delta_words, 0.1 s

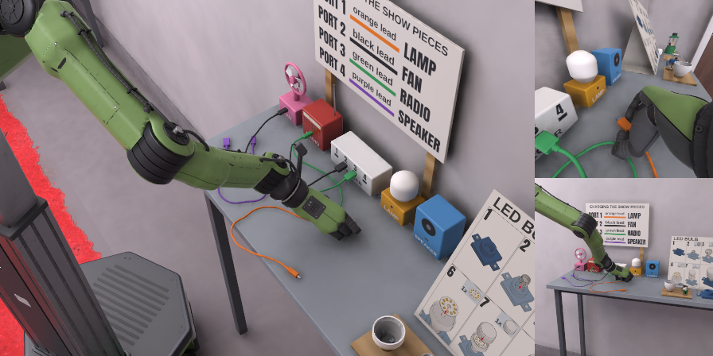R 78 1131 883, 43 86 29, 62 -5 -78, 16, tips 18 25 105, 17 69 107, 7 44 74, -10 40 66. Base. Camera 1127, -6 74 67, 100 8 0

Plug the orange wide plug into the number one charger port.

R left 1 up 12 tipright 1 open 4t495496501i500500500m500500500r500500500 B500500500
